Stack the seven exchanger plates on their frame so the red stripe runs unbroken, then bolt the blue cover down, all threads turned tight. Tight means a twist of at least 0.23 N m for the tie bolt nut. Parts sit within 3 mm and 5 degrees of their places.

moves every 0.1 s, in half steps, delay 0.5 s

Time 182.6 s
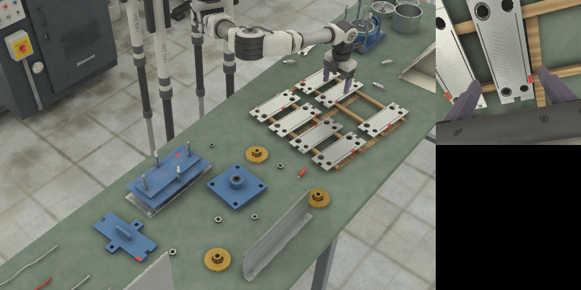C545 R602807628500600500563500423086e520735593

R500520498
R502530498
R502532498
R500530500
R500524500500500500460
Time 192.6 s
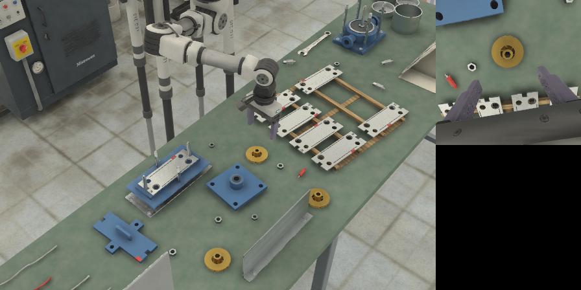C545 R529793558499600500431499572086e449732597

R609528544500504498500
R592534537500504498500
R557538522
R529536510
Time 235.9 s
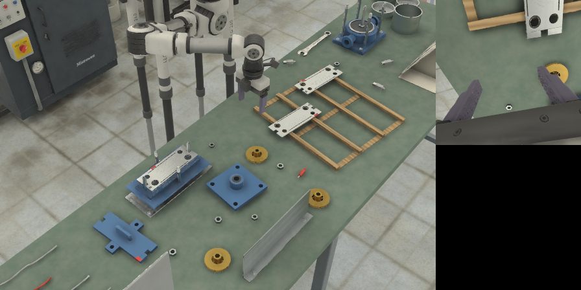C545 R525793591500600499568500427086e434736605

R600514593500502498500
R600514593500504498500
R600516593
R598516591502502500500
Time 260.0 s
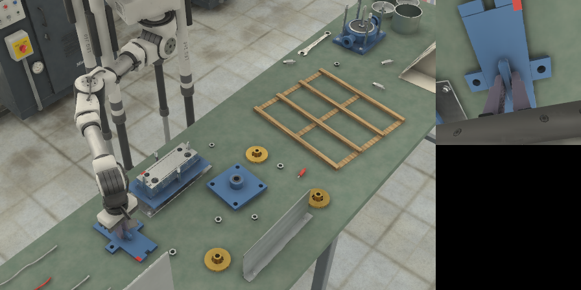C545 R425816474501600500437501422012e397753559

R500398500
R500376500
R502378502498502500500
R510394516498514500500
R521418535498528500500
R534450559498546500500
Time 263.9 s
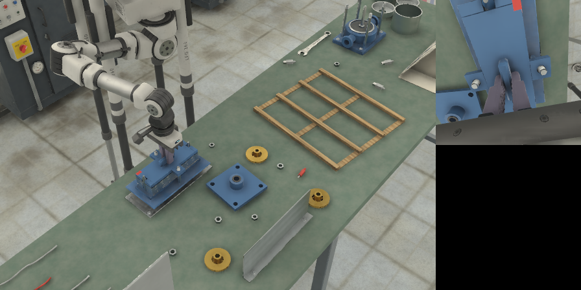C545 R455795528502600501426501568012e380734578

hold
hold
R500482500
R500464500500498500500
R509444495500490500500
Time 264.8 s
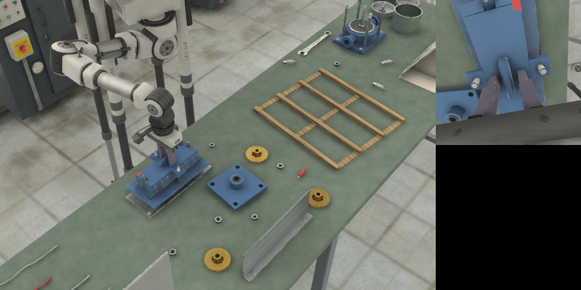C545 R455793528502600501426501567030e380733578

R581506453500402500500
R579510455500402502500e577534440
R581516455500402500500
R581524455500402500500
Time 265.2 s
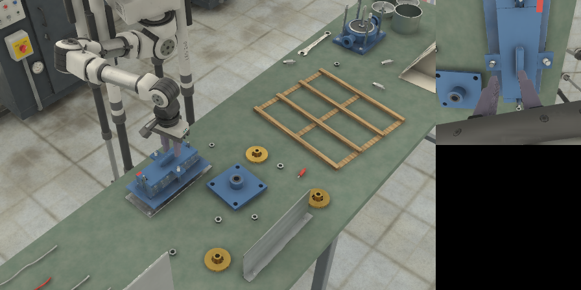C545 R462783524501600501411501545030e385730574

R579526453500402500500
R579528455498402500500
R579532455498402500500
R579538455500402500500
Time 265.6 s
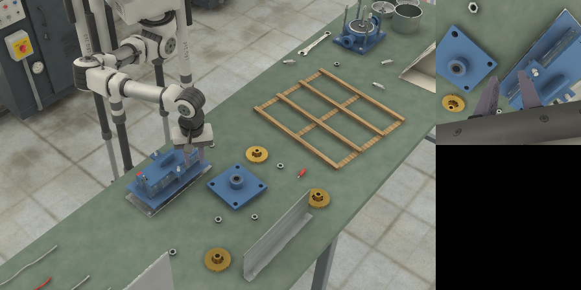C545 R479784514500600502403500476030e400736561

R581542453500402500500
R579546455500402498500
R573550458500406498500
R555558467498426498500
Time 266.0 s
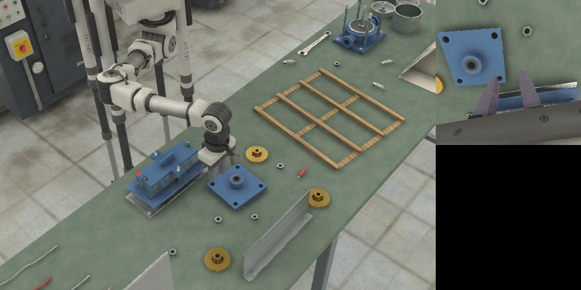C545 R496790505500600501443501418030e418742552

R538564477498452500500
R520558487498478500500
R509542493
R500522498
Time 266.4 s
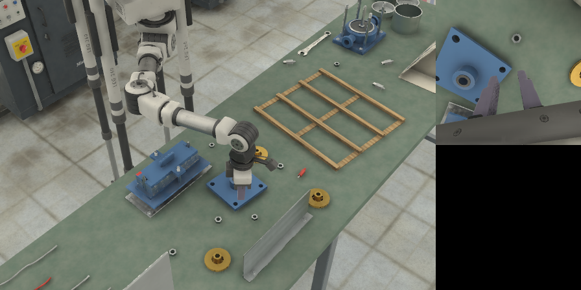C545 R512799495500600501510501401030e438748547

R500506500500500500500
hold
hold
R505512497
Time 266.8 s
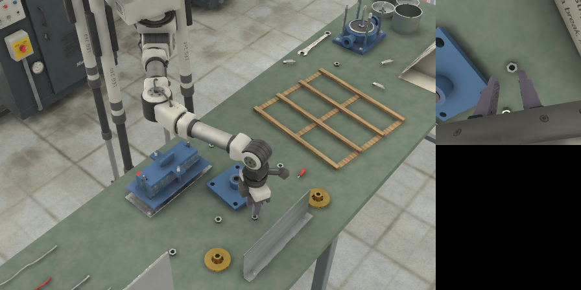C545 R520811491500600500539500408030e450754547

R509526495
R509532495
R505528497500502500470
R500518498
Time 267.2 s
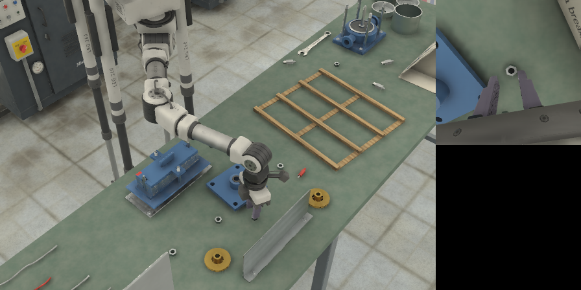C545 R520813490500600500539500408030e450756547

hold
hold
hold
hold
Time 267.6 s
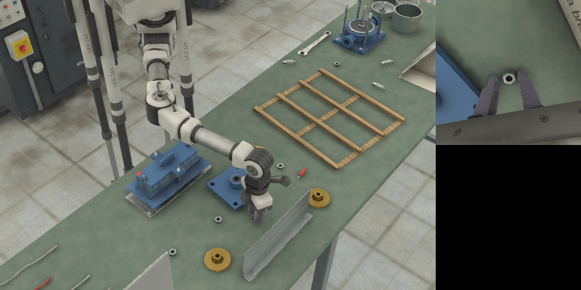C545 R521817490500600500539500408030e452758547

hold
hold
hold
R500484500
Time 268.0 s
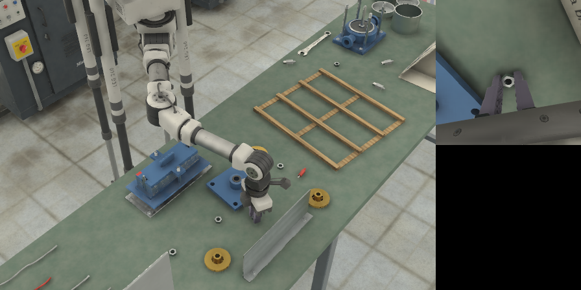C545 R521819489500600500538500408017e452759547

R500464500
R498434502
R489414507500496500500
R462412523500474498500
R434422539500452500500
R410434550502438500500e386474506
R401442557504432501500
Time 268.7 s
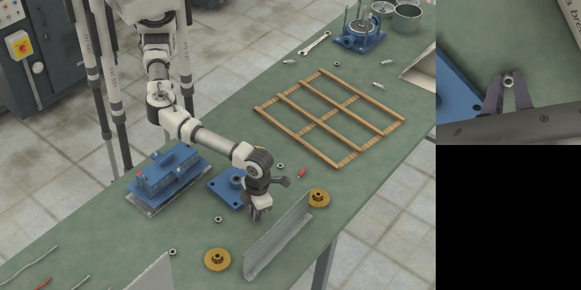C545 R521817489500600500538500408016e452757547

R398448560504430501500
R396450562502430500500
R392458561502428500500e385472542
R390470563502426500500e385472552
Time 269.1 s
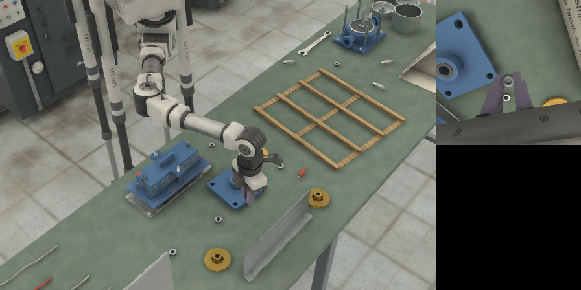C545 R516800493500600499550499413016e441748547

R390484565502424500500e387490559
R387494567502422500500e389484571
R387500567504422501500e394490578
R389500567504424501500
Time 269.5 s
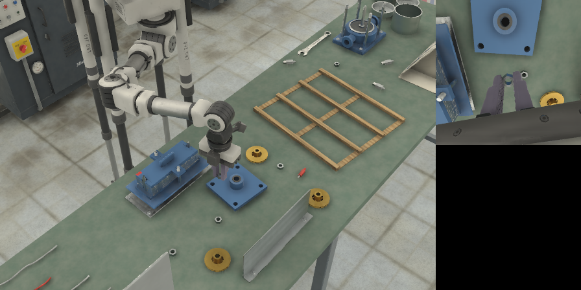C545 R493787506500600499588499452016e417744552

R403510559502432500500
R421522547502442500500
R451530529502464502500
R478532513
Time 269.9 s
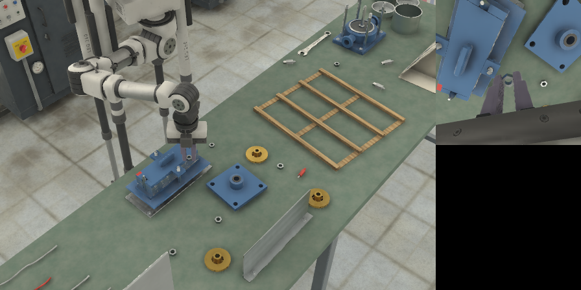C545 R470783520501600499600499505016e392740565

R493522503500498500500
hold
hold
hold
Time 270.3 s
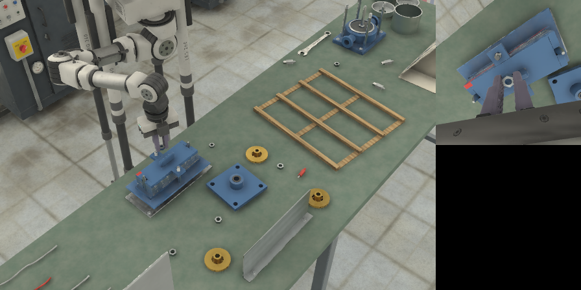C545 R450785533501600500586499551016e375744580

R497504504500496500500
R495506505500490500500
R493508507500488500500
R495510507502488500500
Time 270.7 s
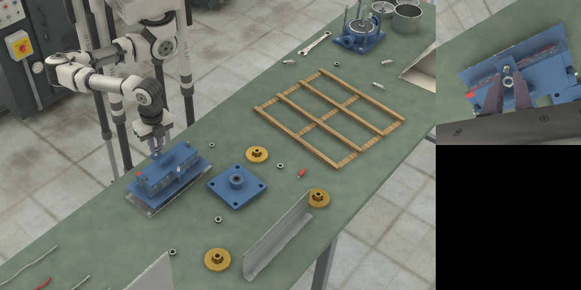C545 R447789534501600500583499556016e372747582

R497514506
R498514502500496500500
R500516500
R500514500
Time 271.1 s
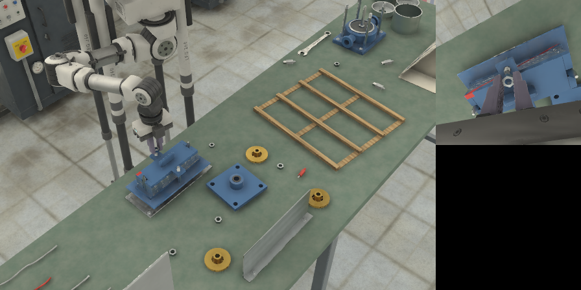C545 R446790535501600500581499559016e372748583

R500510500
hold
hold
R500502502500548500500
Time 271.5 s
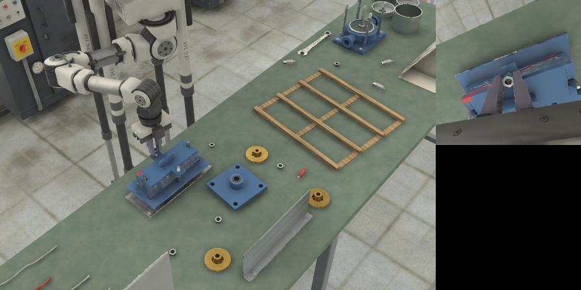C545 R445793536501600500577499564016e371750583

R500502502500598500500
R500500502500620500500
R500500502500620500500
R500500502500620500500
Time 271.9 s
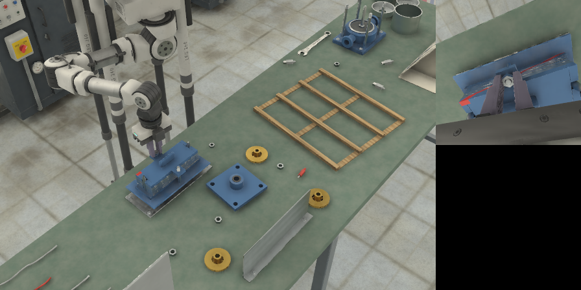C545 R445794536501600500577499564016e370751584

R500500502500622500500
R500500502500622500500
R500500502500620500500e503464508
R500500500500620500500
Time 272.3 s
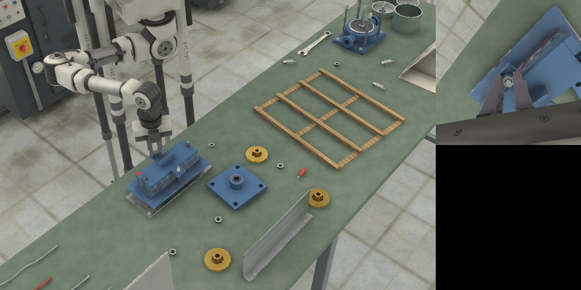C545 R446794536501600500599499514016e370748584

R500500500500622500500
R500500500498622500500
R500500500498620500500
R500500500498620500500e505472509
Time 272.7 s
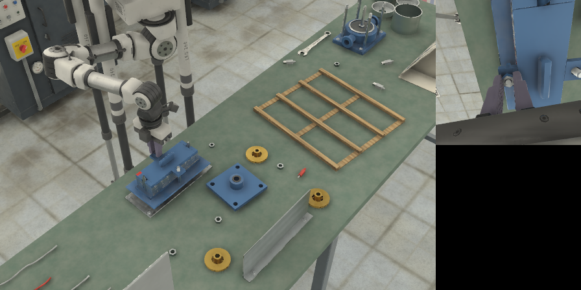C545 R446795536501600500574500433016e371742585

R500500500498620500500e501488504
R500498500498620500500
R500500500500620500500e500500500
R498500500500620500500e500502500
